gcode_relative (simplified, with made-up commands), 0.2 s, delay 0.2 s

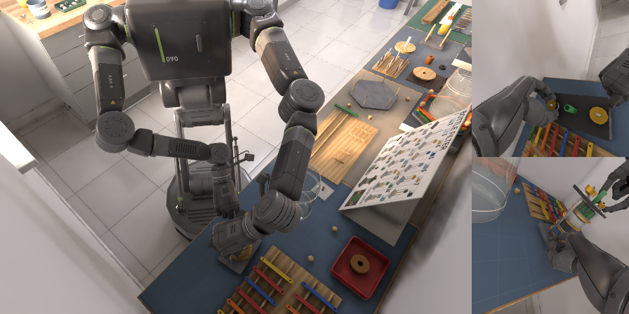R 437 108 10, 20 3 -98, 97 14 20, 0, tips 32 78 95, 29 110 121, 6 40 64, -10 37 59, -22 37 54. L 589 89 167, 0 0 -100, 3 100 0, 18, tips 15 -30 124, 23 -63 125, 6 -64 124, -10 -43 56, -22 -42 50. Base. Camera 865 92 893, -61 4 -79, 9 100 -2

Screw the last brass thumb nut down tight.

T2 G91 G1 X-1.0 Y0.4 Z0.1 A-0.1 B0.1 C17.0 S23.7
T2 M100 (thumb) 0.4 2.0 0.2
T2 M100 (index) 0.2 -2.3 0.0
T2 M100 (middle) 0.0 -1.7 0.0
